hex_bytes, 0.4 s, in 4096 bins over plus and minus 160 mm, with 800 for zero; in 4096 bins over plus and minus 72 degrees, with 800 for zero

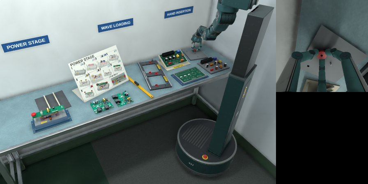R 542 1114 2049, 0 100 0, 29 0 -96, 22, tips 0 -20 152, 16 9 152, -17 10 152. Base. Camera 1145, 0 62 78, 100 1 0

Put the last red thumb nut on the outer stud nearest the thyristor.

7C382170E8018007E4F3C800800800800800800800800800800800800
